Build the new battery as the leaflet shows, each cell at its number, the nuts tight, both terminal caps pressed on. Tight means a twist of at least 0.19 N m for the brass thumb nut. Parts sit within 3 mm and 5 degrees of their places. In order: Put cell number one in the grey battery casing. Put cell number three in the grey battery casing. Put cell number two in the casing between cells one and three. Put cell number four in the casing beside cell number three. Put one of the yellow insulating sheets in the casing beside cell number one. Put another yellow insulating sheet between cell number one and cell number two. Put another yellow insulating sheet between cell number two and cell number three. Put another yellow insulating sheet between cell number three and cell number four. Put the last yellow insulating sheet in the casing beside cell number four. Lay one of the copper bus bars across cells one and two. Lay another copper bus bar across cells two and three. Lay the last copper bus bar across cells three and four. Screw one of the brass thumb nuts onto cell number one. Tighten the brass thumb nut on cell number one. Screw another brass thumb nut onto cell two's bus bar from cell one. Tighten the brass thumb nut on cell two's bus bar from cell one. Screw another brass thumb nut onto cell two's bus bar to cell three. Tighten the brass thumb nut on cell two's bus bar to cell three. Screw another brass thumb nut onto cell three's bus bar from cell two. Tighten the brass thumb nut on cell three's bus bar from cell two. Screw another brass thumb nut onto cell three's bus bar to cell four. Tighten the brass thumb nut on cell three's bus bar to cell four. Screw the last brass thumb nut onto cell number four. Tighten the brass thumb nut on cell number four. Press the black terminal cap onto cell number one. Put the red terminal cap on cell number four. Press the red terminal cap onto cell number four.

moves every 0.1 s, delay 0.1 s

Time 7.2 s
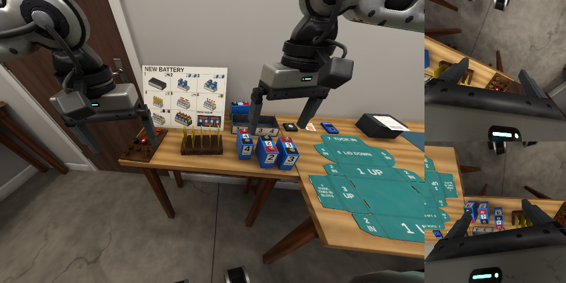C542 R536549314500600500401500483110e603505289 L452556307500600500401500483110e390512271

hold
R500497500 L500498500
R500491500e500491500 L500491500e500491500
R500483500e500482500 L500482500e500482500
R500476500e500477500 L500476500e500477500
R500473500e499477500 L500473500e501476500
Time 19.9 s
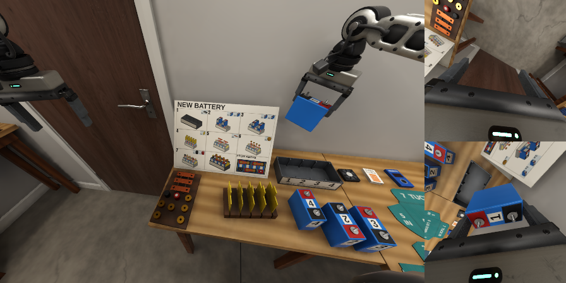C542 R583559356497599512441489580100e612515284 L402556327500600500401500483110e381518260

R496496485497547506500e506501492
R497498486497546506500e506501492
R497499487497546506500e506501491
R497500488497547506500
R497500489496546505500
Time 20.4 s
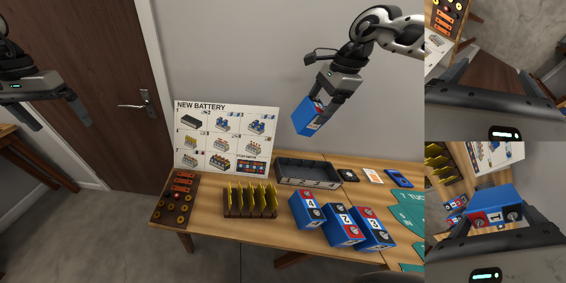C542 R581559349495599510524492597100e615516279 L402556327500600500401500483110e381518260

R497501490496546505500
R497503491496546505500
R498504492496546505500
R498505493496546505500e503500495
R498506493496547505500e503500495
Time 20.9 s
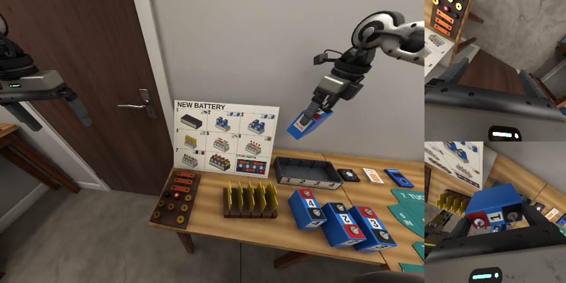C542 R580562344493599507589503545100e617518277 L402556327500600500401500483110e381518260

R498506494495546504500e502501497
R498508495494546504500e501502499
R498509497495546504500e501502499
R498510497495546503500e501503499
R499511498494546503500e501503499
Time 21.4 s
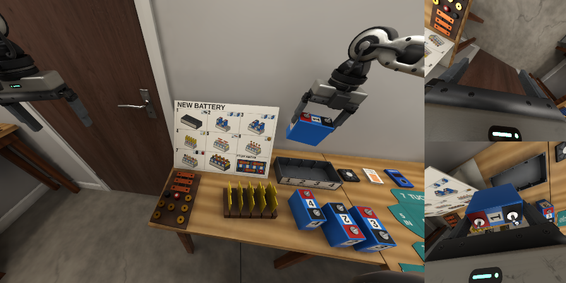C542 R579568341490599505591511461100e618519275 L402556327500600500401500483110e381518260

R499513499494547503500e500503501
R499515500494547503500e500503501
R499520501494546503500e499501502
R499525502494545503500
R499533502495538502500
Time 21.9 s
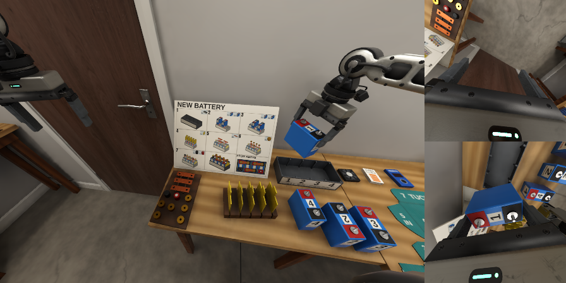C542 R578577341488599503529507405100e618521276 L402556327500600500401500483110e381518260

R500539501495529501500
R500537501497517500500
R500530501
R500518499
R500508499
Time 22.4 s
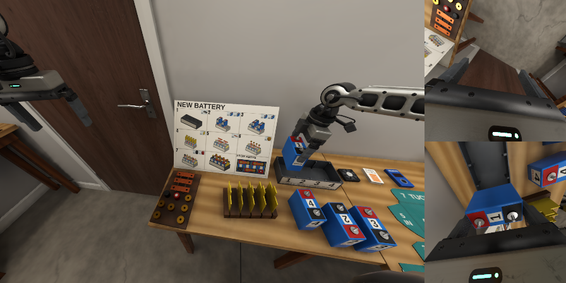C542 R578597342487599502484500401100e617524279 L402556327500600500401500483110e381518260

hold
hold
hold
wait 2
R500496499
hold
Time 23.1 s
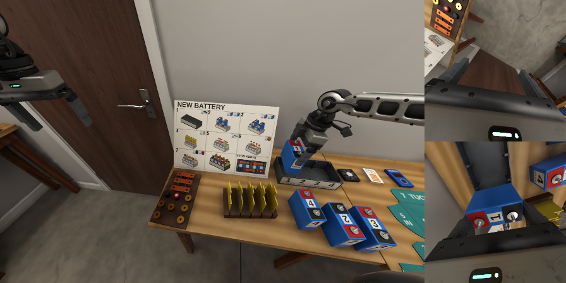C542 R578600342487599502485500401100e617525279 L402556327500600500401500483110e381518260

hold
hold
R499500500
R498504500500500501500
R499508500
R500511500
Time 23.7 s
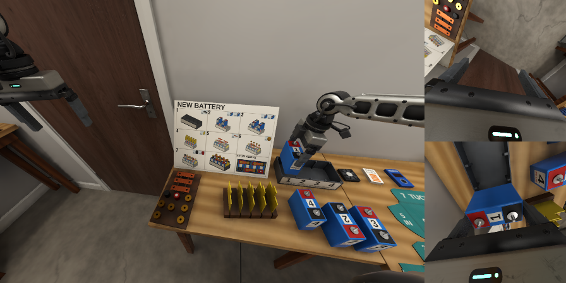C542 R578602342487599502485500401100e617525280 L402556327500600500401500483110e381518260

R500517499
R500523499
R499523499
R500520500
R500512500
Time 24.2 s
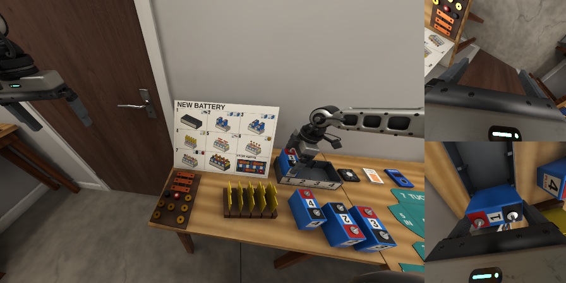C542 R578614342487599502485500401100e615528282 L402556327500600500401500483110e381518260

R500504500e501506500
R500499500
hold
L500500500
hold
R499500500500501500510
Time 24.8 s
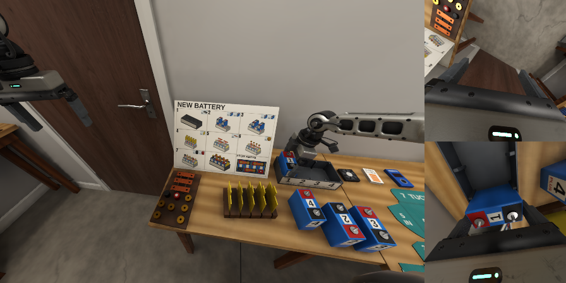C542 R578617342486599502485500401100e615531283 L402556327500600500401500483110e381518260

hold
hold
R501501499
hold
hold
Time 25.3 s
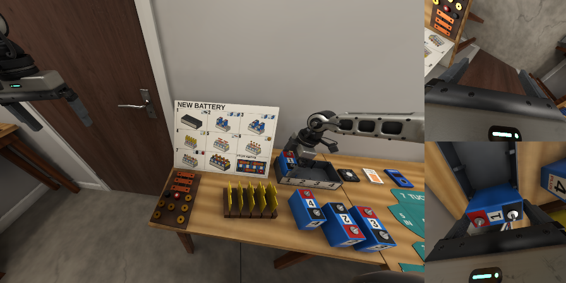C542 R578617343486599503484500401110e615531283 L402556327500600500401500483110e381518260

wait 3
R500501500
hold
hold
R500500500
hold
hold
R500493500
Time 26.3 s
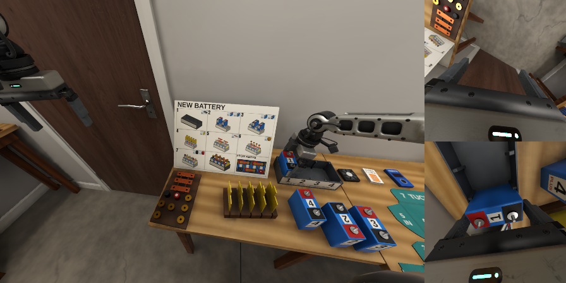C542 R578617342486599502484500401110e615531283 L402556327500600500401500483110e381518260

R501483499
R503470496
R506461490500499499500
R515463476500499498500
R525471462499499497500
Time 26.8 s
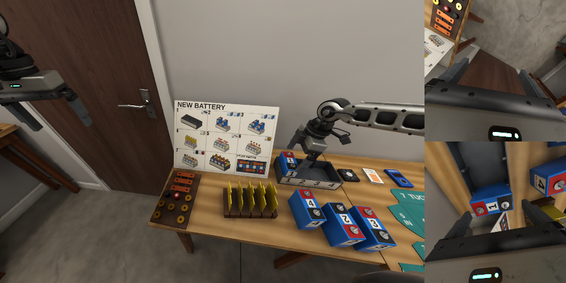C542 R580603339487599503485501401110e618529278 L402556327500600500401500483110e381518260

R531481453499499497500
R533489450499499497500
R533495449499499497500
R534499448499499496500e505523440
R534504448499499496500
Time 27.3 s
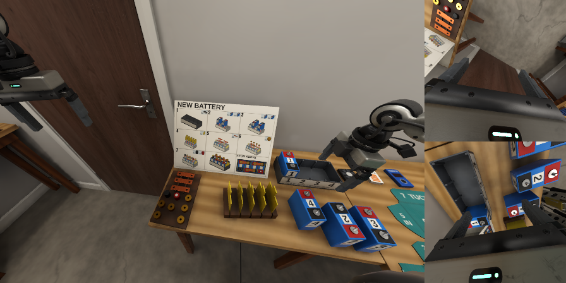C542 R596596314493600502486501401110e628535249 L402556327500600500401500483110e381518260

R533508449499499497500
R532511450498499497500
R530513454498499497500e487509449
R522515466499499497500e488507463
R514515479
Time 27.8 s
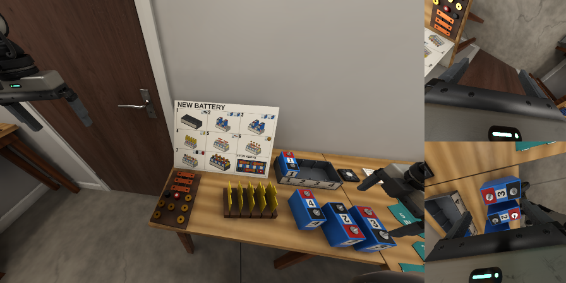C542 R613601288499600500488500401110e624543218 L402556327500600500401500483110e381518260

R506512491
R502508498
hold
hold
R500500500
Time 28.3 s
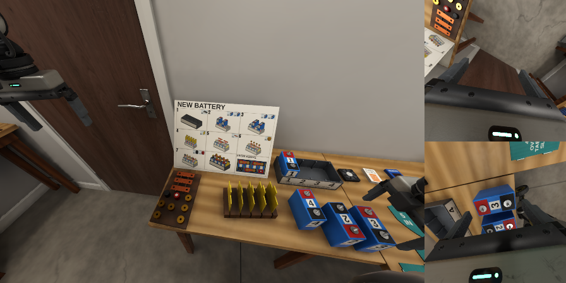C542 R615605284500600500488500401110e621544213 L402556327500600500401500483110e381518260

hold
R500501500
R500505500
R500510500
R499517501500501500500
R499522501e501503503
R500522500e500505503
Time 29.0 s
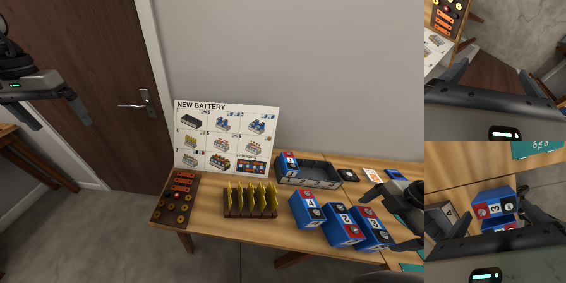C542 R615611284500600500487500401110e622543213 L402556327500600500401500483110e381518260

R500519500
R500513500
R500506500
R500502500
hold
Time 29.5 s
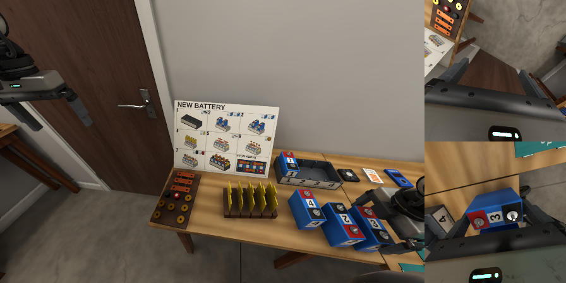C542 R615618284500600500488500401110e622545215 L402556327500600500401500483110e381518260

hold
R500500500500500500476
hold
hold
hold
